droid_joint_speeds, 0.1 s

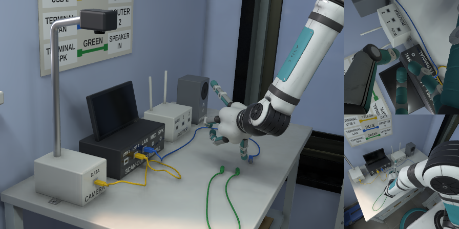R joints -31 26 131 -100 60 47, 573 59 978, 73 -56 -39, 48 83 -30, 22, tips 0 -19 147, 109 -35 133, 11 16 146, -11 16 147, -110 -35 132. Torso joints 669. Camera 127 1145 1376, 45 -84 -30, -87 -49 5

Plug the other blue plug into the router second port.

[0.03, -0.04, -0.19, 0.62, -0.05, 0.64, 0.86, 0.000, 0.000, 0.000, 0.000, 0.000, 0.000, 0.000, 0.000, 0.000, 0.000, 0.000, 0.000, 0.000, 0.000, 0.000, 0.000]
